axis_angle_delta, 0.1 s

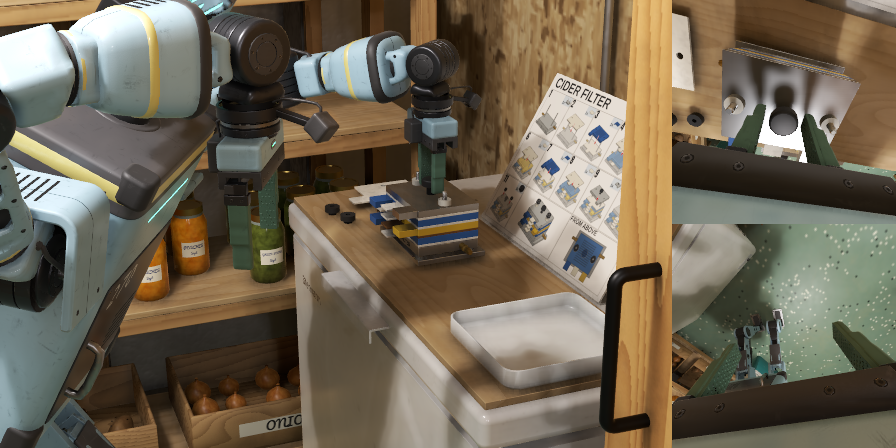R 354 -247 302, 0 0 -100, 0 -100 0, 110. L 480 471 128, -1 0 -100, 48 -88 0, 43. Base. Camera 648 -1357 748, -17 92 -35, 98 17 -3

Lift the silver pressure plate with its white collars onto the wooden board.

right position: 0.0 0.0 0.0
left position: 0.0 0.0 0.0; gripper: 0.3
base: 0.0 0.0 0.0
